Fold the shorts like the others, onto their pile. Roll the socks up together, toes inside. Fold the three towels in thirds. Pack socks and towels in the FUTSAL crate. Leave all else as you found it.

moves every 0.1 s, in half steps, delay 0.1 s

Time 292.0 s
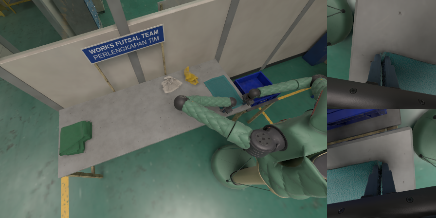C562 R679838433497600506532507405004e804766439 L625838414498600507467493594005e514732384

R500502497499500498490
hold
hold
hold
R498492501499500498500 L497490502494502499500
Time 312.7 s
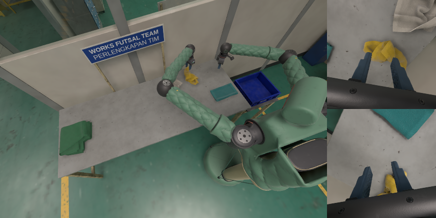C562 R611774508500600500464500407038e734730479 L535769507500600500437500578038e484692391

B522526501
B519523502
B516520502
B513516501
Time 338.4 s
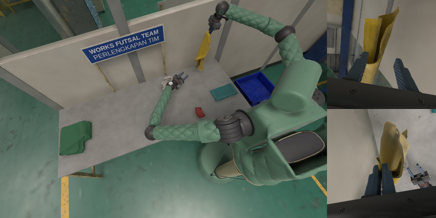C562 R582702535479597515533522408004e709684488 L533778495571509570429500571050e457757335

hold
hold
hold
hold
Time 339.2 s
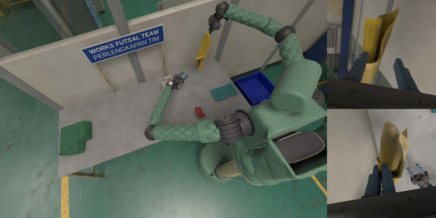C562 R582702535479597516532522408004e709684488 L533778495570509571429500570045e457758335

R505496493497518502500 L517494489500492500500e511518501
R505498493495524504500 L520494487500490500500e509516498
R507498492494526502500 L521494488500490500500e507514499
R507498492494526502500 L522494490500490500500e507510502
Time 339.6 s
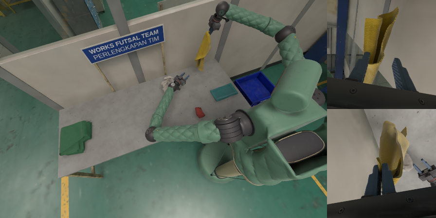C562 R582702534480597516517519403004e709684488 L536777493566509575425500566044e458760332

R505496493494524502500 L521494488500490500500e505508503
R502496493495526504500 L523494487500490500500e504504505
R504498492495526504500 L522494490500490500500e501500507
R504496492494526502500 L522492490501490502500
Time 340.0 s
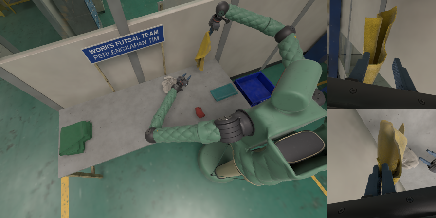C562 R582702533481597516499516401004e709684488 L540777491560509580420500560044e457759331

R505496493494526502500 L522492490501490502500
R504496492494526502500 L522492490500490500500
R504498492495526504500 L521492491500490500500
R502498493495524504500 L521494491500490500500
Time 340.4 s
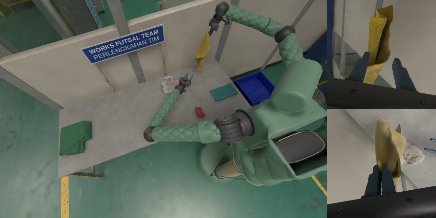C562 R582702532483597515480512403004e709685488 L544776489554509584416500554044e455754332

R502496493495524504500 L521494491500490500500
R502496493494526502500 L522492490500490500500
R503496490494526502500 L521492491500490500500
R501496492495524504500 L521492491500490500500
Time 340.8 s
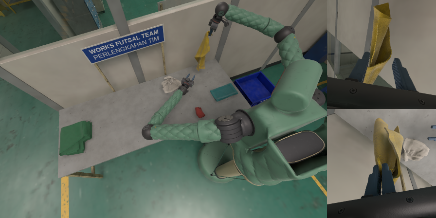C562 R582702531484598514462507408004e708685488 L548775487547509588412500547044e453749335

R501496492497526502500 L521492491501490502500
R502498493496526501500 L522492493500490503500
R501498492494526502500e486498501 L521494494498490501500
R501496494495526504500 L521492494500490500500
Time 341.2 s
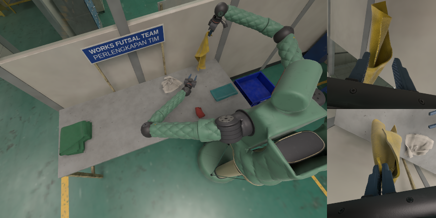C562 R582702530485598514446504416004e707685488 L552774486540509591409499540044e452745339

R501496494495524504500 L521492494500490500500
R501496492495524504500 L519492495500490500500
R501496494496526501500 L520494497500490500500
R501496494496526501500 L522494495500490500500
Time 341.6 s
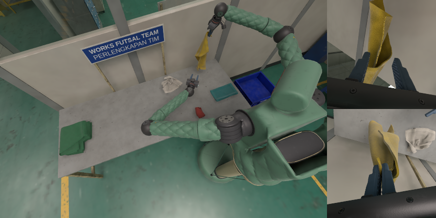C562 R581702529486598514432500427004e706684488 L555773485533509594406500533044e453746342

R499496493497526502500 L520492497500490500500
R499498493497526502500 L520492497500490500500
R499496493495526504500 L520492497500488500500
R499496496495526504500 L520494497500488500500
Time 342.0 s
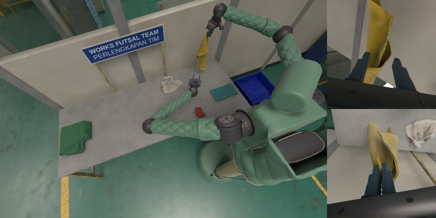C562 R580702528487598513419497441004e705685488 L559773484526509596403500526044e455748346

R499496496497526502500 L519494498500490500500
R498498494496526501500 L519492498500490500500
R498498494496526501500 L517492499501490502500
R498496494497526502500 L518494501501490502500
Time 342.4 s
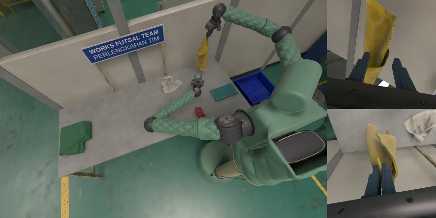C562 R579702527488599512410495457004e703685489 L563772484519509598402500519044e457751350

R499496496497524502500e481500502 L518494501500490500500
R499496496495524504500 L520492499500490500500
R499496496495526504500 L518492501500490500500
R499498496497526502500 L518494501500490500500
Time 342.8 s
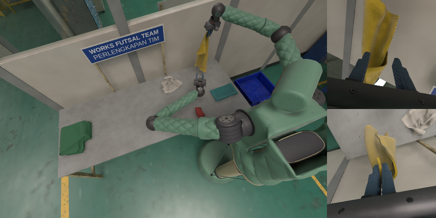C562 R578702526488599512404492475004e702685489 L566771485511509599401500512044e460754354

R498496497496526501500 L518494501500490500500
R498496497496526501500 L517494502500488500500
R498496497497526502500 L517494502500488500500
R498498497497526502500 L518492501500490500500e527530522
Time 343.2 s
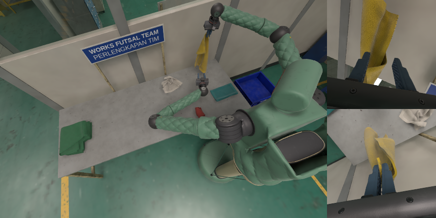C562 R577702526490599511401490493004e700685489 L569770486504509600400500504044e464758359

R498498497497526502500 L518492501500490500500e526532520
R498496497497526502500e478500502 L518492501500490500500
R498496497497526502500 L517494502501490502500
R498496497497524502500 L518494503501490502500
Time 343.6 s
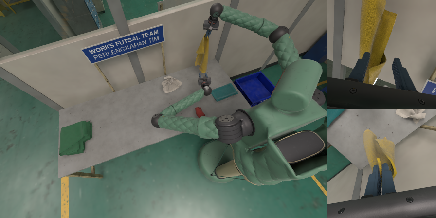C562 R576702526490599510401489513004e698684489 L572769486496509600400500496044e469763363

R499498498498520501500 L514494502500492500500
R499496498498516501500 L511494501500494500500
L506496501
hold
